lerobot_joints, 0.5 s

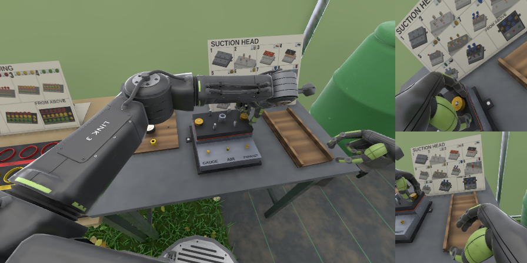R joints 2 61 12 98 -76 66 -171, 445 -351 105, -4 72 -70, 100 8 2, 37, tips 15 21 124, 23 73 125, 7 73 125, -10 40 66, -21 39 59. L joints 89 -7 -91 68 53 -93 94, 552 -93 102, 0 1 -100, -94 -34 0, 36, tips 14 -23 124, 24 -70 125, 5 -77 127, -10 -41 66, -21 -39 60. Torso joints 368. Base. Head 10 49. Camera 99 14 514, 65 12 -75, 18 -98 0
{"right_j1.pos": 1.8, "right_j2.pos": 61.1, "right_j3.pos": 11.8, "right_j4.pos": 98.3, "right_j5.pos": -76.3, "right_j6.pos": 65.8, "right_j7.pos": -170.7, "right_grip.pos": 38, "right_thumb_x.pos": 14.9, "right_thumb_y.pos": 20.8, "right_thumb_z.pos": 124.4, "right_index_x.pos": 23.3, "right_index_y.pos": 72.7, "right_index_z.pos": 125.2, "right_middle_x.pos": 6.6, "right_middle_y.pos": 72.6, "right_middle_z.pos": 125.3, "right_ring_x.pos": -9.8, "right_ring_y.pos": 40.2, "right_ring_z.pos": 65.9, "right_little_x.pos": -21.0, "right_little_y.pos": 39.1, "right_little_z.pos": 59.1, "left_j1.pos": 89.5, "left_j2.pos": -7.0, "left_j3.pos": -90.9, "left_j4.pos": 68.2, "left_j5.pos": 52.6, "left_j6.pos": -93.0, "left_j7.pos": 94.4, "left_grip.pos": 37, "left_thumb_x.pos": 14.0, "left_thumb_y.pos": -23.2, "left_thumb_z.pos": 123.9, "left_index_x.pos": 23.7, "left_index_y.pos": -70.3, "left_index_z.pos": 125.0, "left_middle_x.pos": 5.3, "left_middle_y.pos": -77.4, "left_middle_z.pos": 126.7, "left_ring_x.pos": -9.6, "left_ring_y.pos": -40.7, "left_ring_z.pos": 66.1, "left_little_x.pos": -21.3, "left_little_y.pos": -38.7, "left_little_z.pos": 59.9, "t1.pos": 368.1, "forward.pos": 0.0, "left.pos": 0.0, "turn_left.pos": 0.0, "pan.pos": 10.3, "tilt.pos": 48.9}

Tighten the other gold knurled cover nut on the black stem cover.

{"right_j1.pos": 1.7, "right_j2.pos": 61.1, "right_j3.pos": 11.8, "right_j4.pos": 99.0, "right_j5.pos": -76.8, "right_j6.pos": 65.6, "right_j7.pos": -170.0, "right_grip.pos": 39, "right_thumb_x.pos": 15.0, "right_thumb_y.pos": 20.9, "right_thumb_z.pos": 124.4, "right_index_x.pos": 23.3, "right_index_y.pos": 72.7, "right_index_z.pos": 125.2, "right_middle_x.pos": 6.6, "right_middle_y.pos": 72.6, "right_middle_z.pos": 125.3, "right_ring_x.pos": -9.8, "right_ring_y.pos": 40.1, "right_ring_z.pos": 65.9, "right_little_x.pos": -21.5, "right_little_y.pos": 39.2, "right_little_z.pos": 58.6, "left_j1.pos": 89.9, "left_j2.pos": -0.3, "left_j3.pos": -91.4, "left_j4.pos": 72.4, "left_j5.pos": 53.2, "left_j6.pos": -90.4, "left_j7.pos": 92.5, "left_grip.pos": 33, "left_thumb_x.pos": 13.7, "left_thumb_y.pos": -23.4, "left_thumb_z.pos": 124.0, "left_index_x.pos": 23.7, "left_index_y.pos": -69.4, "left_index_z.pos": 125.8, "left_middle_x.pos": 6.6, "left_middle_y.pos": -70.1, "left_middle_z.pos": 125.0, "left_ring_x.pos": -9.7, "left_ring_y.pos": -40.7, "left_ring_z.pos": 65.3, "left_little_x.pos": -21.1, "left_little_y.pos": -38.7, "left_little_z.pos": 60.0, "t1.pos": 368.4, "forward.pos": 0.0, "left.pos": -0.9, "turn_left.pos": -0.2, "pan.pos": 10.3, "tilt.pos": 48.9}
